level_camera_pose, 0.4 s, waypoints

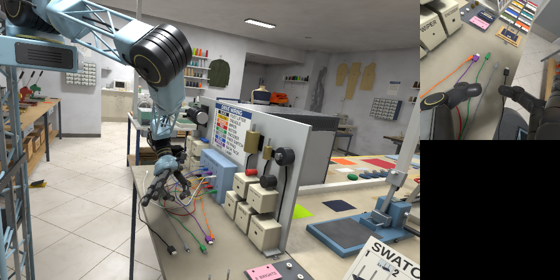R -71 441 815, 42 72 -55, -65 -19 -74, 30, tips 0 -28 158, 30 125 157, 0 26 160, -30 125 157. Base. Camera 565, 3 24 97, 99 -11 0
R482610454542572445435481426030t500500500i500500500m500500500r500500500 B500500500

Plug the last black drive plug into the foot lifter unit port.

R480625429531571437419486443030m500500499
